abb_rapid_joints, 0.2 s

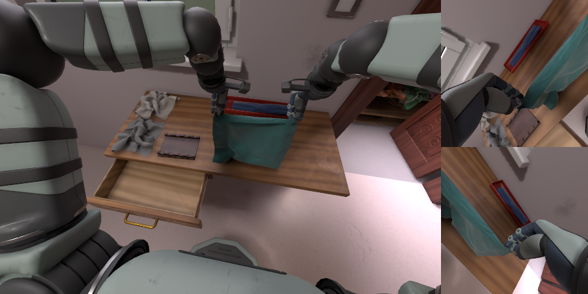R joints 154 12 31 102 34 -31 -10, 505 -133 1057, -25 -2 -97, 97 7 -25, 0, tips 8 43 100, 19 38 102, 4 51 107, -11 41 102. L joints 136 19 63 97 67 -19 -16, 500 80 1049, -24 1 -97, -97 7 24, 0, tips 11 -35 103, 17 -43 106, 3 -43 105, -10 -38 103. Torso joints 689. Base. Head 10 55. Camera 125 12 1411, 56 10 -82, 17 -98 0
T_ROB_R: MoveAbsJ [154.3,12.5,30.8,102.2,34.4,-30.9,-9.7], vmax, fine, tool0;
T_ROB_R: g_MoveTo 0.0;
T_ROB_R: Set_thumb [7.8,42.8,100.3];
T_ROB_R: Set_index [19.1,37.6,102.1];
T_ROB_R: Set_middle [4.0,51.0,106.6];
T_ROB_R: Set_ring [-10.8,40.7,102.4];
T_ROB_L: MoveAbsJ [136.1,18.7,63.4,97.0,66.8,-19.4,-16.0], vmax, fine, tool0;
T_ROB_L: g_MoveTo 0.0;
T_ROB_L: Set_thumb [11.1,-34.7,103.1];
T_ROB_L: Set_index [17.5,-42.8,105.6];
T_ROB_L: Set_middle [2.8,-42.7,105.0];
T_ROB_L: Set_ring [-10.1,-37.9,102.6];
Set_torso [688.9];
Set_base [0.0,0.0,0.0];
Set_head [10.0,55.1];

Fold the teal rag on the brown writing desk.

T_ROB_R: MoveAbsJ [159.1,14.3,31.2,106.1,35.9,-35.7,-9.4], vmax, fine, tool0;
T_ROB_R: Set_thumb [15.7,57.7,91.4];
T_ROB_R: Set_index [16.4,30.7,98.1];
T_ROB_R: Set_middle [4.1,39.1,101.0];
T_ROB_R: Set_ring [-10.8,41.0,102.4];
T_ROB_L: MoveAbsJ [139.1,18.4,65.0,100.0,69.0,-24.6,-13.3], vmax, fine, tool0;
T_ROB_L: Set_thumb [16.1,-57.9,90.9];
T_ROB_L: Set_index [16.2,-25.9,97.3];
T_ROB_L: Set_middle [4.1,-35.1,100.7];
Set_base [0.0,0.2,0.0];
